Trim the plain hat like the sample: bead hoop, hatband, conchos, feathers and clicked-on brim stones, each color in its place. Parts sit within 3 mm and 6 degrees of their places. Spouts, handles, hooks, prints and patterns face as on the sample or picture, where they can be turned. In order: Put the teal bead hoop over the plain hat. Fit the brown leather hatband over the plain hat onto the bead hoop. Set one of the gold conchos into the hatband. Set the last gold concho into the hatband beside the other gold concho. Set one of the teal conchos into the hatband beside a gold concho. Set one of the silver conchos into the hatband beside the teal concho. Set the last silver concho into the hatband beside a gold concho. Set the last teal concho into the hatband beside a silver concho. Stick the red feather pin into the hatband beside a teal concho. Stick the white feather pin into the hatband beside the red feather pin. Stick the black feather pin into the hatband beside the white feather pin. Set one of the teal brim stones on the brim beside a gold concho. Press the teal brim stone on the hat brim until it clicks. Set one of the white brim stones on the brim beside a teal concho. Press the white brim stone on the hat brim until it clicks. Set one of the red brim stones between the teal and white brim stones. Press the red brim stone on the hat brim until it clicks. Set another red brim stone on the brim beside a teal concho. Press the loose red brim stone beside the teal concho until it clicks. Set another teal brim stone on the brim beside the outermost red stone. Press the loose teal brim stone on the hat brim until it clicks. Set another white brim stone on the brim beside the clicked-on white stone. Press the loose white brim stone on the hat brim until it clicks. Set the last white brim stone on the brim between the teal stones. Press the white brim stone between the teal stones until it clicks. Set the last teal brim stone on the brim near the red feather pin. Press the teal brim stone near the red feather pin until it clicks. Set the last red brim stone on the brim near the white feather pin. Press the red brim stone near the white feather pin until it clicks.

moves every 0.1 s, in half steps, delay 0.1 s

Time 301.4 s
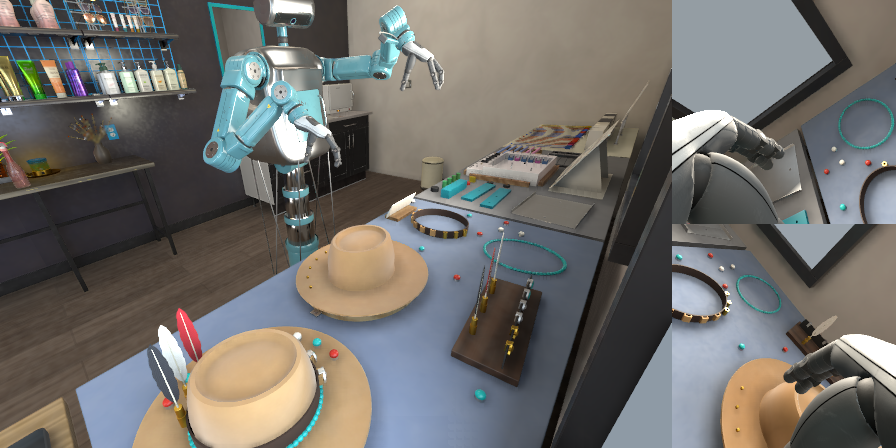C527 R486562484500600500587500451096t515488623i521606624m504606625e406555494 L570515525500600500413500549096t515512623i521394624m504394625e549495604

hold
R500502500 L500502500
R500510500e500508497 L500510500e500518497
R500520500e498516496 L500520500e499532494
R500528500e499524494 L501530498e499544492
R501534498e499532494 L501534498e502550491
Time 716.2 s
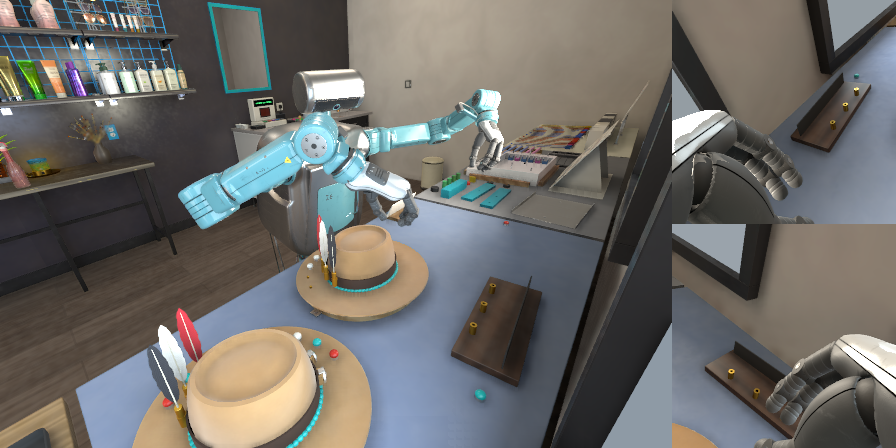C527 R525568387517591539592500460024t515528624i524566625m506567625e432557394 L609570480462591486465500594025t515473624i524434626m506433625e603560572

L532488507498486503500
L515494504499492502500
hold
hold
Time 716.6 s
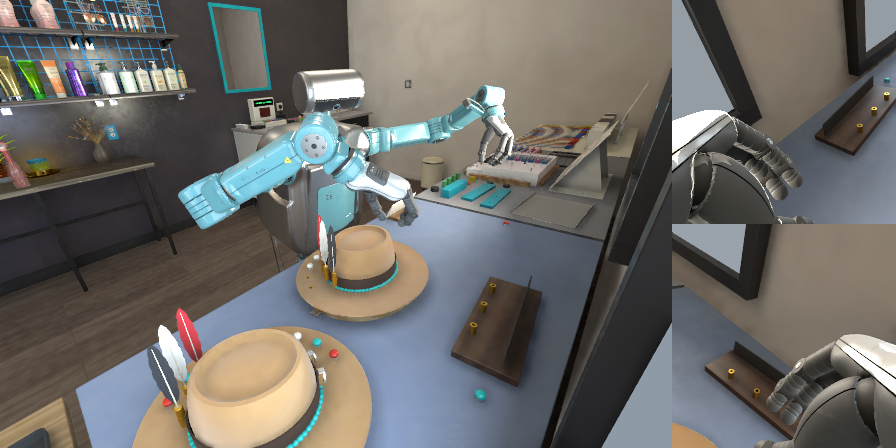C527 R525568387517591539592500460025t515527624i524567625m506567625e432557394 L615568481462590481456501590025t515473624i524434626m506433625e603559573

hold
hold
hold
B500496503
B499484513
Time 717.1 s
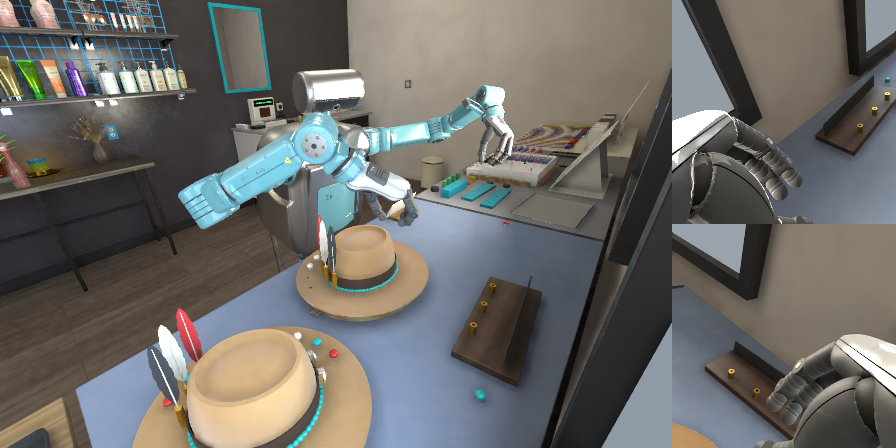C527 R525568387517591539592500460025t515527624i524567625m506567625e432557394 L615568481462591481456501590025t515473624i524434626m506433625e603559573

B498468526
B498456536
B498450541
B498451540
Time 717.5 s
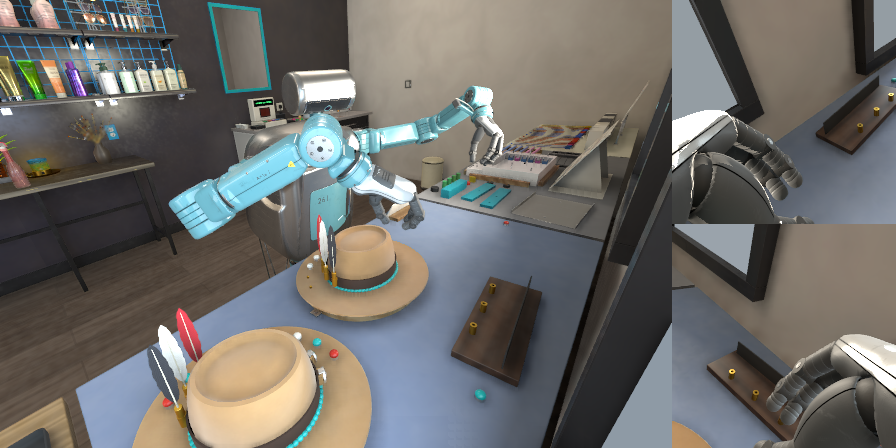C527 R527568381514591540595500468025t515527624i524567625m506567625e433557384 L608568484464591477448501585025t515473624i524434626m506433625e590559574

B498460534
B498473523
hold
hold
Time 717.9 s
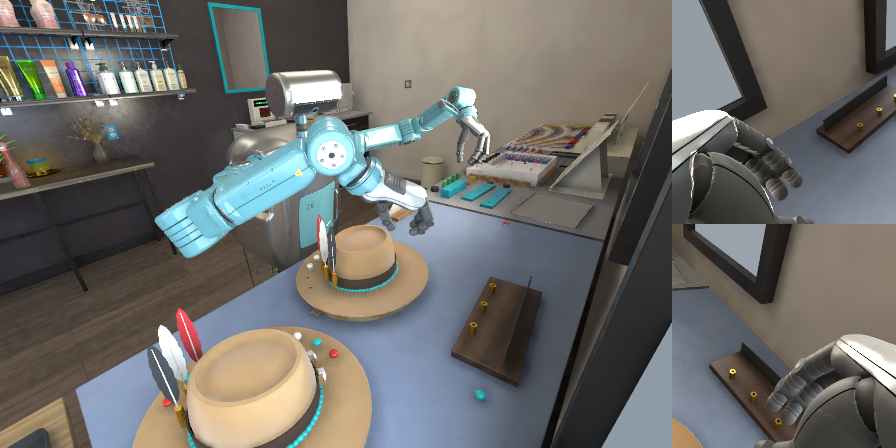C527 R528568376510591541597500477025t515527624i524567625m506567625e436557368 L600568485466591474440501580025t515473624i524434626m506433625e572559573

hold
hold
hold
hold
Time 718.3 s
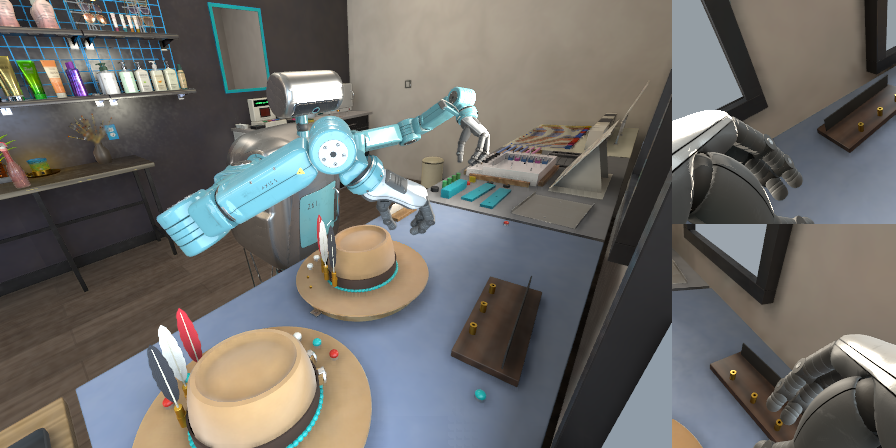C527 R529568377510591541597500476025t515527624i524567625m506567625e436557368 L601568486466591474441501581025t515473624i524434626m506433625e572559574

hold
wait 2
R506510492497502500500
R512522484494506501500
R519536472493510502500
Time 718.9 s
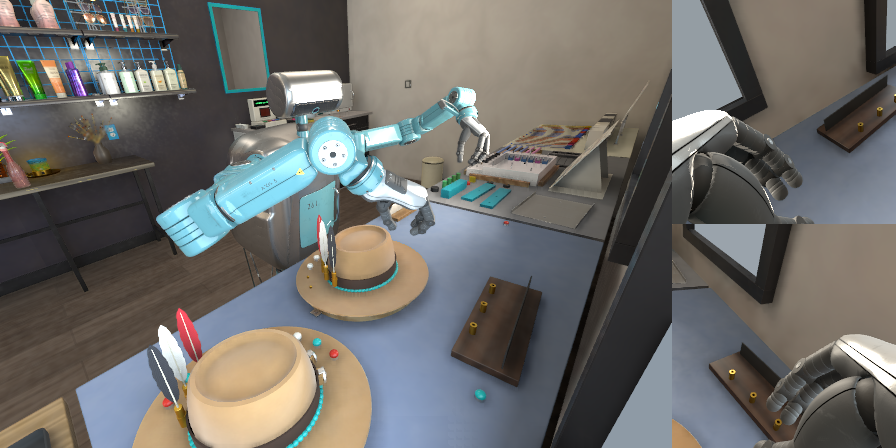C527 R529569376510591540597500476025t515527624i524567625m506567625e436557368 L600568486466591474441501581025t515473624i524434626m506433625e572559573

R525550461489514504500
R533566450485520506500
R540576440481524505500
R545584434480524507500
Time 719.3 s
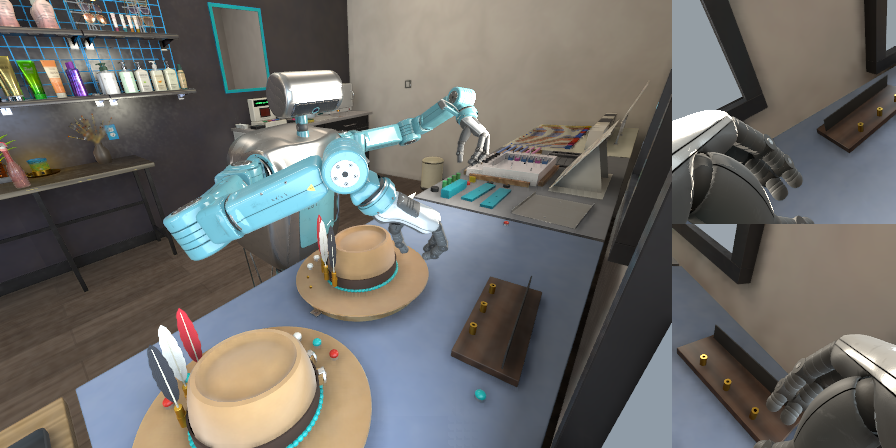C527 R534579368511594532594501466025t515527624i524567625m506567625e439560368 L600568485466591474441501581025t515473624i524434626m506433625e572559573

R546586432481524508500
R546586432481526508500e551514506
R546586432480526510500e556514510
R545584434482524511500e565518514
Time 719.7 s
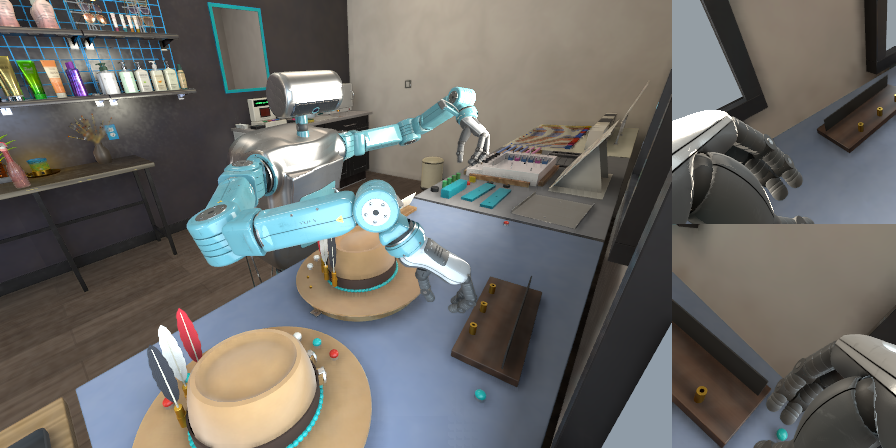C527 R544597353509598517586501450025t515527624i524567625m506567625e448563369 L600568485466591474441501581025t515473624i524434626m506433625e572559574

R546582437482524511500e571520519
R540570445486520509500
R531556456487516508500
R521540469491512506500
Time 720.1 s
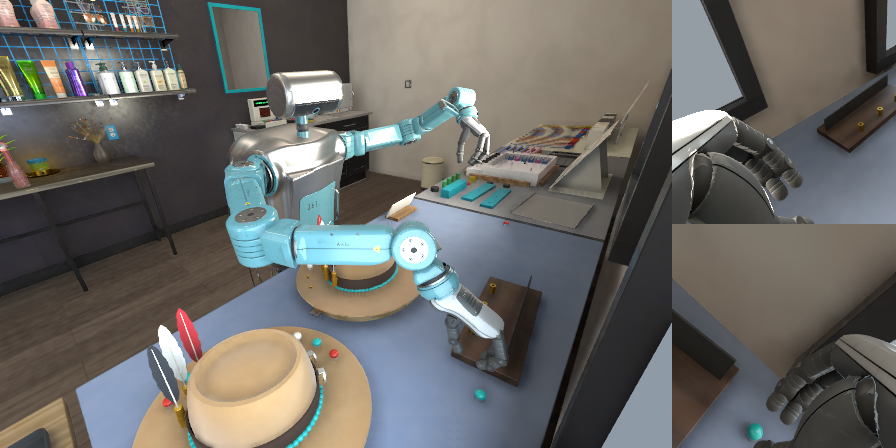C527 R553614339503600505577501436025t515527624i524567625m506567625e462567372 L601568485466591474441501581025t515473624i524434626m506433625e572559573

R516524479495508504500
R508512489496504502500
R502504497497502500500
hold
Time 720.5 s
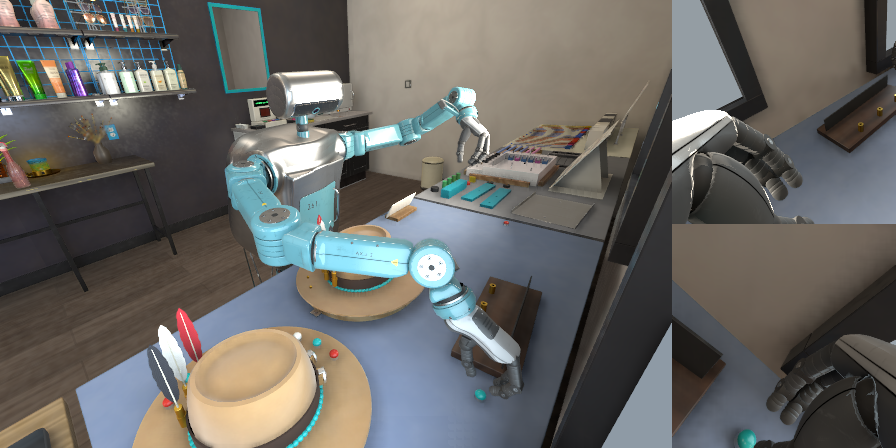C527 R556620334500600500573500431025t515527624i524567625m506567625e470569376 L601568485466591474441501581025t515473624i524434626m506433625e572559573

hold
hold
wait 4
R500512503
R500526503
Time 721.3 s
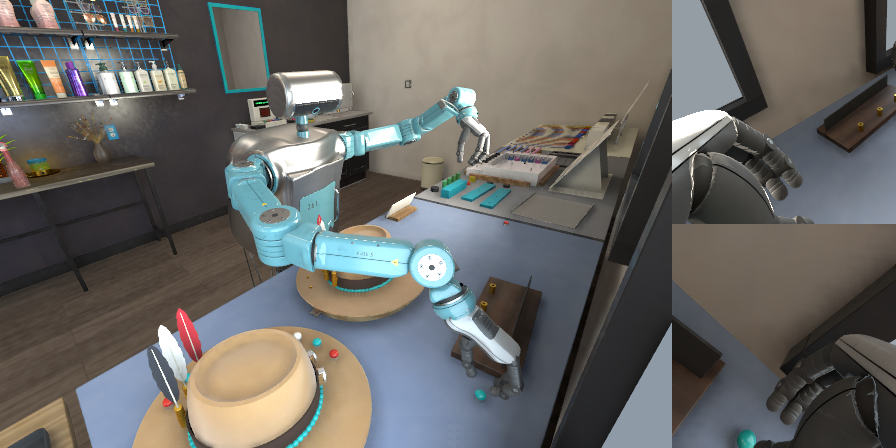C527 R556620334500600500572500431025t515527624i524567625m506567625e470569376 L600568485466591474441501581025t515473624i524434626m506433625e572559573

R500536503
R499536502
R499532502
R500524500
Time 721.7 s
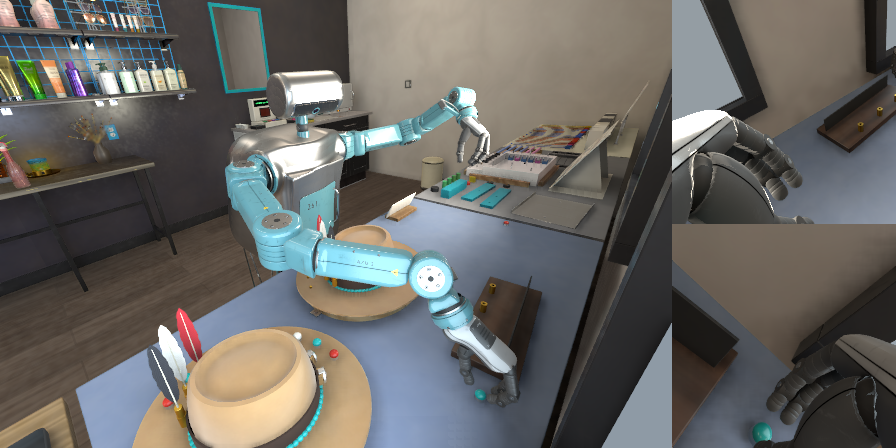C527 R556627335500600500572500431025t515527624i524567625m506567625e470573376 L600568485466591474441501581025t515473624i524434626m506433625e572559573

R500514500
hold
hold
Rt500504500i500495500m500495500
hold
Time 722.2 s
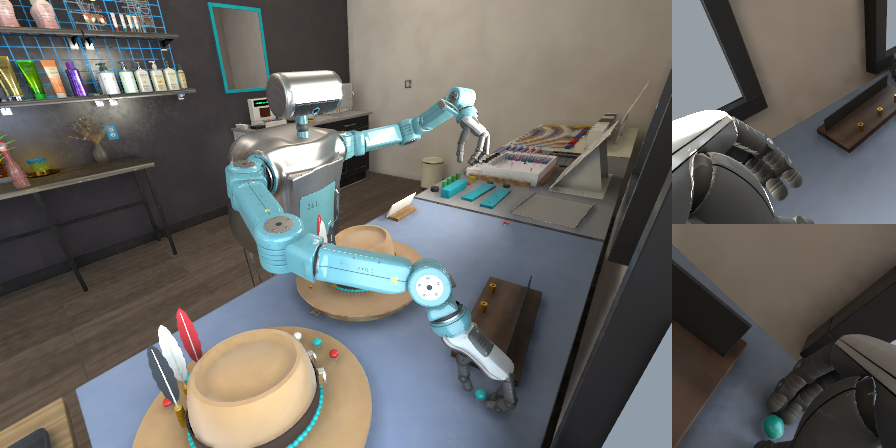C527 R556630335500600500572500431025t515527624i524567625m506567625e470574377 L600568486466591474441501581025t515473624i524434626m506433625e572559573

Rt500504500i500495500m500495500
Rt500504500i500494500m500495500
Rm500495500
Rt500504500i500494500m500495500
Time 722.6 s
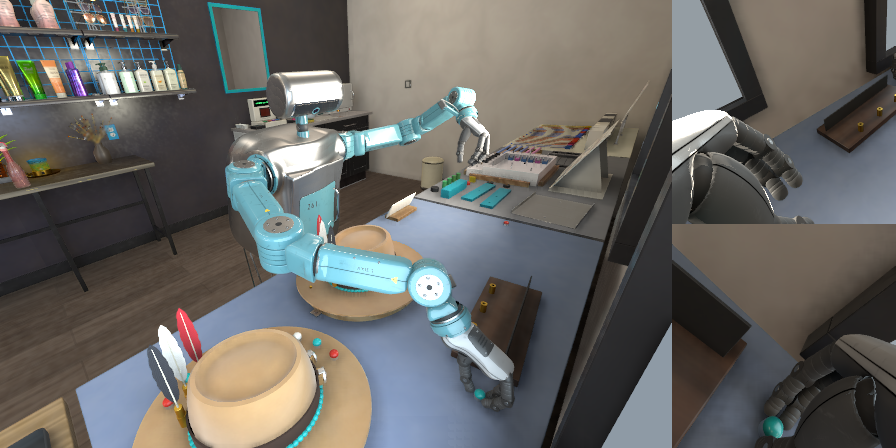C527 R556630335500600500572500431015t515531624i524561626m506560625e470574376 L600568486466591474441501581025t515473624i524434626m506433625e572559573

Rt499500500i500497500m500499500
Rt500505499i499497499m500498499
Rt501511497i499495498m500496498
Rt502514495i499494497m500494497
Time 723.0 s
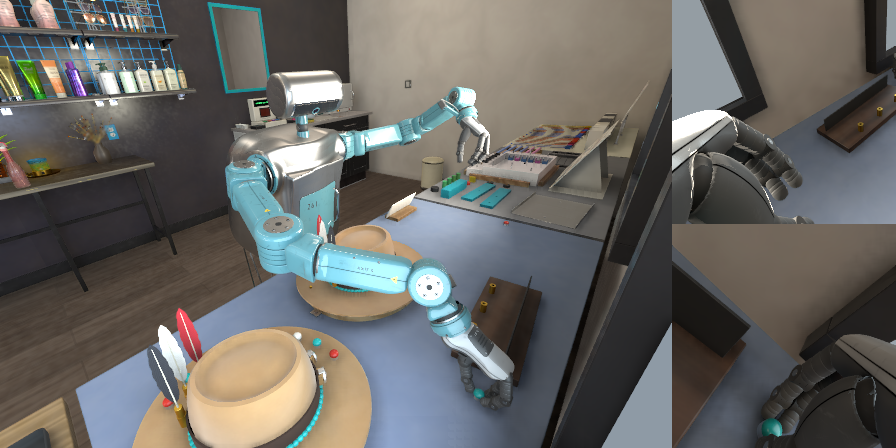C527 R556630335500600500572500431012t515531625i524558626m506558626e470574376 L600568486466591474441501581025t515473624i524434626m506433625e572559573

Rt502513496
Rt502513496i499493498m500493497
R500492500
R500476500
